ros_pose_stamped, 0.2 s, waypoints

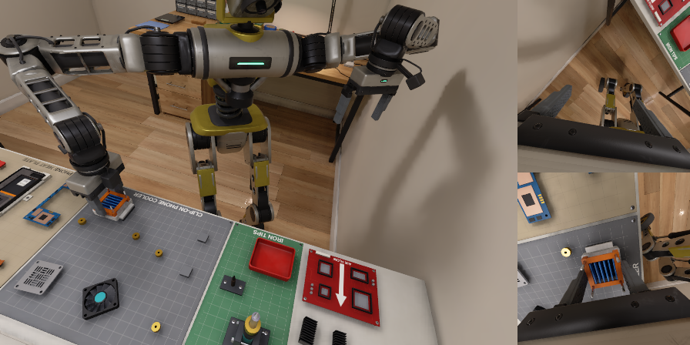R 273 -396 37, 0 0 -100, -83 56 0, 59. L 319 231 260, 0 0 -100, -1 -100 0, 110. Base. Camera 741 -228 571, -64 31 -70, 32 94 13
right_pose: {position: {x: 0.2731, y: -0.3963, z: 0.0375}, orientation: {x: -0.468, y: 0.884, z: 0.000, w: 0.002}}
right_gripper: {position: 0.0588}
left_pose: {position: {x: 0.3185, y: 0.2310, z: 0.2604}, orientation: {x: 1.000, y: -0.004, z: 0.000, w: 0.001}}
left_gripper: {position: 0.1100}
base: {forward: 0.0000, left: 0.0000, turn_left: 0.000}

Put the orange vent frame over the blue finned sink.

right_pose: {position: {x: 0.2731, y: -0.3962, z: 0.0377}, orientation: {x: -0.472, y: 0.881, z: 0.000, w: 0.002}}
right_gripper: {position: 0.0688}
left_pose: {position: {x: 0.3185, y: 0.2310, z: 0.2604}, orientation: {x: 1.000, y: 0.000, z: 0.000, w: 0.000}}
base: {forward: 0.0002, left: -0.0001, turn_left: 0.000}
